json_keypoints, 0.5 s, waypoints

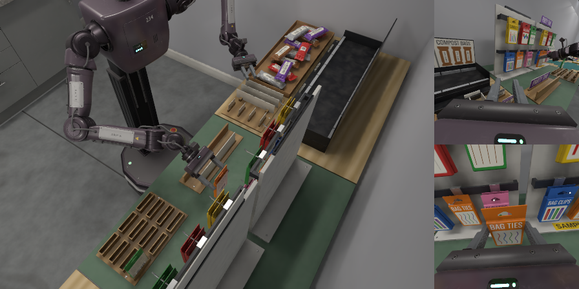R 694 -159 162, 89 16 -42, 18 -98 0, 76. L 434 326 179, 87 -50 -6, -50 -87 0, 26. Base. Camera 1084 -567 1153, -41 42 -81, 72 69 0
{"right": {"points": [586.6, -178.4, 212.7, 685.3, -112.2, 161.9, 702.2, -206.7, 162.2]}, "left": {"points": [330.0, 385.2, 185.9, 422.4, 305.7, 178.7, 445.2, 345.3, 178.9]}, "base": [0.0, 0.0, 0.000]}

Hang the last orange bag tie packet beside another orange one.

{"right": {"points": [606.7, -25.4, 214.0, 705.6, 39.7, 163.4, 722.1, -52.1, 163.6]}, "left": {"points": [330.1, 385.7, 185.7, 422.5, 306.1, 178.5, 445.4, 345.7, 178.7]}, "base": [0.0, 0.1, 0.000]}
